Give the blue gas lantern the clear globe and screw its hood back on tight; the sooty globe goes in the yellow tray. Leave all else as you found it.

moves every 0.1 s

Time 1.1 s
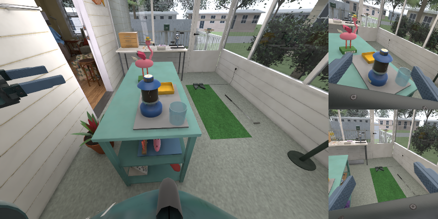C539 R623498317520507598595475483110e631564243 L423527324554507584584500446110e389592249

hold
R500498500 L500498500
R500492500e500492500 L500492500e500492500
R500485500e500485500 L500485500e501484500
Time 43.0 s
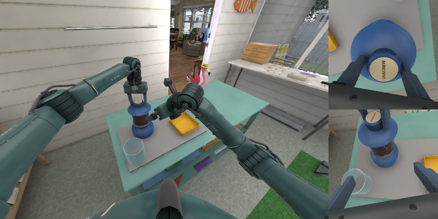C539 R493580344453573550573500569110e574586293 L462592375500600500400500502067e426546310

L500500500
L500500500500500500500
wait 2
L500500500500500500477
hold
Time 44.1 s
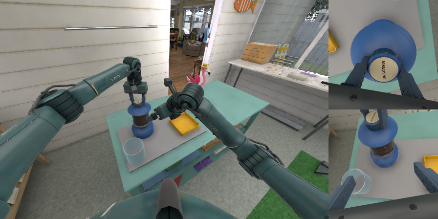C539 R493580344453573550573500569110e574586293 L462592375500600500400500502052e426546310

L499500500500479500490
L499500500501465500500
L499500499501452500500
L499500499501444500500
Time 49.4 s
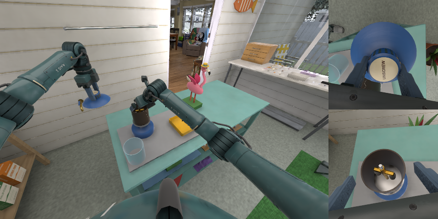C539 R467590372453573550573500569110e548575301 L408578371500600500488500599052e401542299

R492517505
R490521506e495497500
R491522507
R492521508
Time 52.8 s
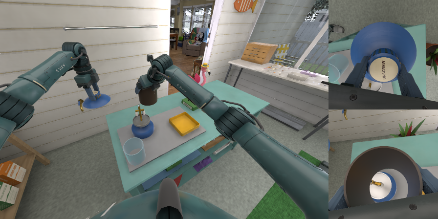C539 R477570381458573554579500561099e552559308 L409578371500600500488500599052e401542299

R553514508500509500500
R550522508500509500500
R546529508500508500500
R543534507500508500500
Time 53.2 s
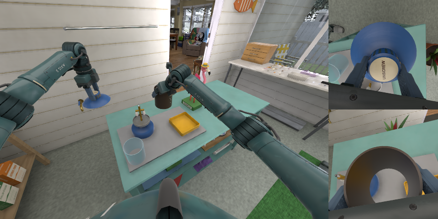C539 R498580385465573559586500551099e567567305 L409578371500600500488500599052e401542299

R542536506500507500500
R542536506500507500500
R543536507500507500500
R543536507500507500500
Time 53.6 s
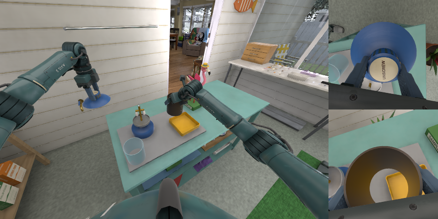C539 R516596388471573562591500542099e578575299 L409578371500600500488500599052e401542299

R542535506500508500500
R540535506500507500500
R532534505500505500500
R522532503500504500500
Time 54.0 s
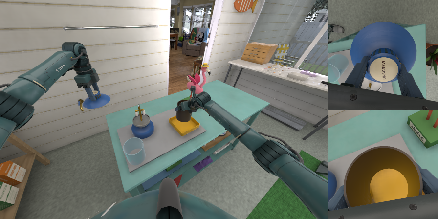C539 R531611391477573564594500534099e584580293 L409578371500600500488500599052e401542299

R511527501
R505522500
R501512500
hold
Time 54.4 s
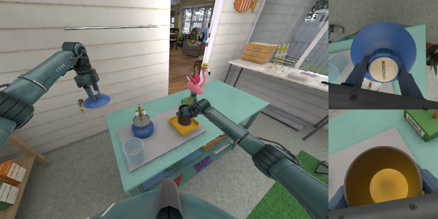C539 R533619391478573565595500532099e585583291 L409578371500600500488500599052e401542299

hold
R500499499
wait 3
R500500499
hold
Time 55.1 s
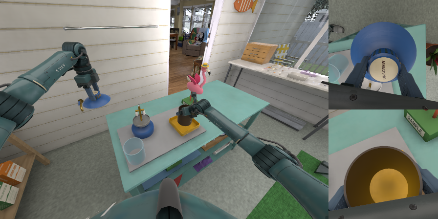C539 R533619391478573565595500532099e585583291 L409578371500600500488500599052e401542299

hold
R500499500
hold
R500505500
R500515500
R500521499
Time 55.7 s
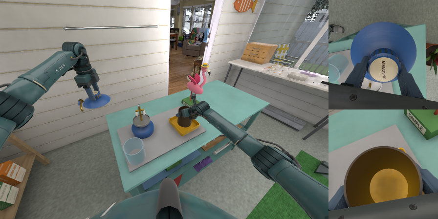C539 R533623391478573565595500532099e584584291 L409578371500600500488500599052e401542299

R500519499
R500515499
R500512499
R500507500
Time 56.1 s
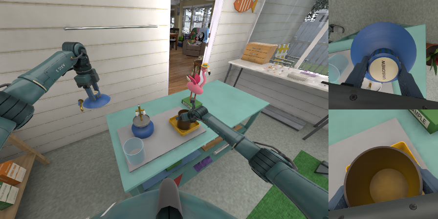C539 R533629391478573565595500532099e582586290 L409578371500600500488500599052e401542299

hold
hold
hold
R500501500500500500511
R500499499
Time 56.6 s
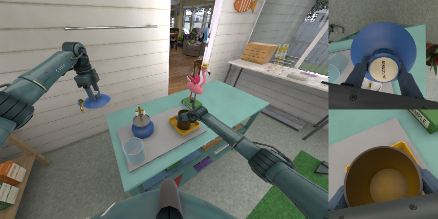C539 R533630391478573565595500532103e582586290 L409578371500600500488500599052e401542299

R501487496
R503474491
R501462485
R495459478500498500500
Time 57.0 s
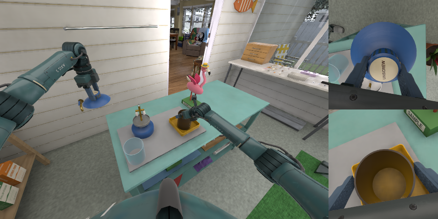C539 R534620387478573565595500532110e587585289 L409578371500600500488500599052e401542299

R480471471500493500500
R465487465499489500500
R456498462499488500500
R455500462499488500500
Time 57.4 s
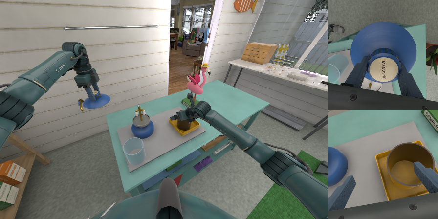C539 R521612373470573562590500544110e590586287 L409578371500600500488500599052e401542299

R455501461499487500500
R454500462500487500500
R454501462500487500500
R455501461499487500500
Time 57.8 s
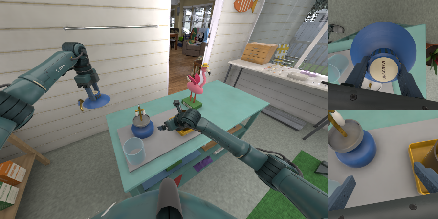C539 R502613357459573555580499560110e585589286 L409578371500600500488500599052e401542299

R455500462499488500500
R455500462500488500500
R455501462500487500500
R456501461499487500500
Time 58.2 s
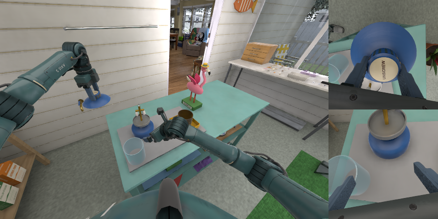C539 R483613340450574546568499574110e577592286 L409578371500600500488500599052e401542299

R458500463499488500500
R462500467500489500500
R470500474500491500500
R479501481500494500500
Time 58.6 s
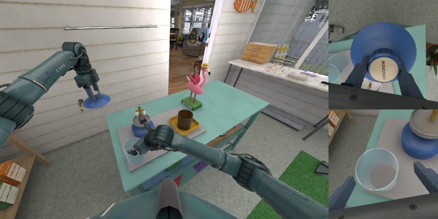C539 R468613326444574537555500583110e568594287 L409578371500600500488500599052e401542299

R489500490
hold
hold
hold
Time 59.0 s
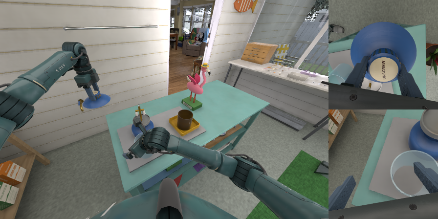C539 R465613324443574536553500585110e566594287 L409578371500600500488500599052e401542299

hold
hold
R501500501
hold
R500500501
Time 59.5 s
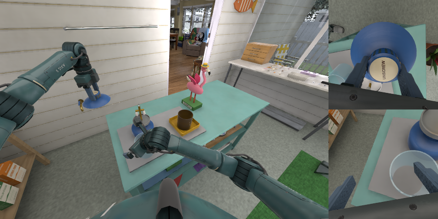C539 R465613324443574536553500585110e566594287 L409578371500600500488500599052e401542299

hold
hold
R508500506500501500500
R515500513500504500500
R521500518500506500500
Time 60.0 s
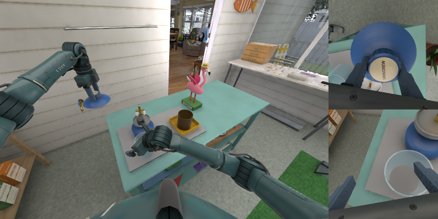C539 R468613327444574537555500583110e568594287 L409578371500600500488500599052e401542299

R522500518500506500500
R520500516500505500500
R515500512500504500500
R507499507
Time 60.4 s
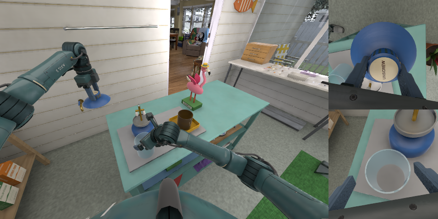C539 R476613334447574541561500579110e573593287 L409578371500600500488500599052e401542299

hold
R500500500
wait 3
R500500499
hold
R500500499
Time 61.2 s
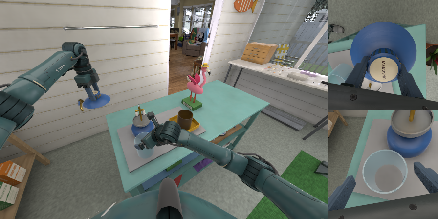C539 R476613334447574542562500579110e573593287 L409578371500600500488500599052e401542299

hold
hold
R496509503
R493519506
R492523507
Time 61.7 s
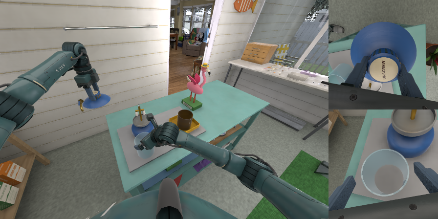C539 R475617335447574542562500579110e572594286 L409578371500600500488500599052e401542299

R492521507
R492521506
R492521506
R493519506
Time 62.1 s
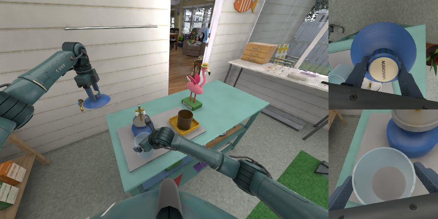C539 R471626338447574542562500579110e569596285 L409578371500600500488500599052e401542299

R494516505
R497509503
hold
R500500500
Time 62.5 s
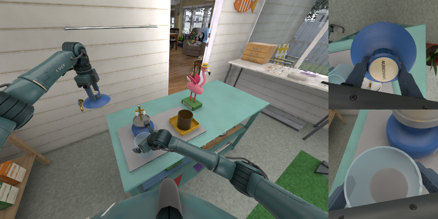C539 R470630339447574542562500579110e567597284 L409578371500600500488500599052e401542299

R500500500500500500485
hold
hold
hold
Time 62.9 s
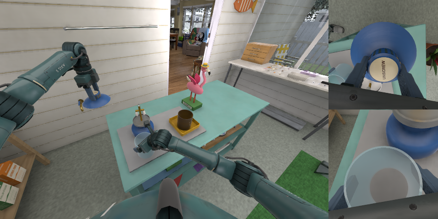C539 R470630339447574542562500579100e567597284 L409578371500600500488500599052e401542299

hold
R500500499500500500493
R500500499500500500504
hold
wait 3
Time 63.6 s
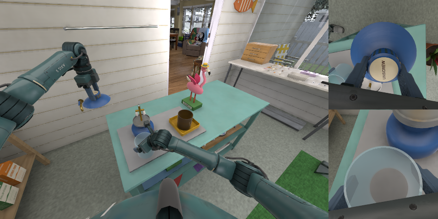C539 R470630339447574542562500579100e567597284 L409578371500600500488500599052e401542299

R500488500
R500475501
R499460504
R499453505500501500500
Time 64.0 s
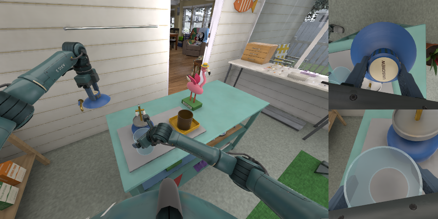C539 R470619340447574542562500579100e567594287 L409578371500600500488500599052e401542299

R498449509
R497449512500501500500
R497450514500501500500
R496449514501502500500
